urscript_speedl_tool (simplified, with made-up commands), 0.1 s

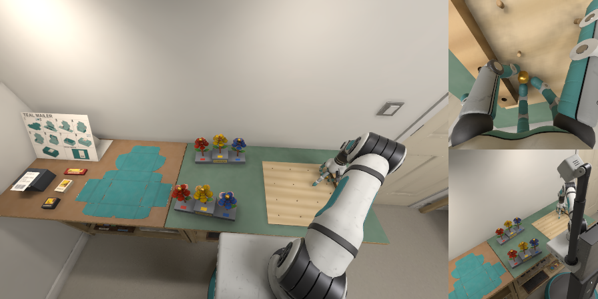R 612 871 524, 0 100 0, -23 0 97, 31, tips 0 -23 147, 113 -37 129, 14 19 147, -14 19 147, -111 -36 131. Base. Camera 895, 0 76 64, 100 0 0

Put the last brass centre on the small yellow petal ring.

speedl(in_tool([-0.002, 0.002, 0.000, 0.00, 0.00, 0.00]), a=5)
rq_move(214)
set_thumb([0.000, 0.026, 0.000])
set_index([0.000, 0.000, 0.000])
set_middle([-0.015, -0.020, 0.000])
set_ring([0.019, -0.024, 0.000])
set_little([0.000, -0.009, -0.001])
set_base([0.000, 0.000, 0.00])
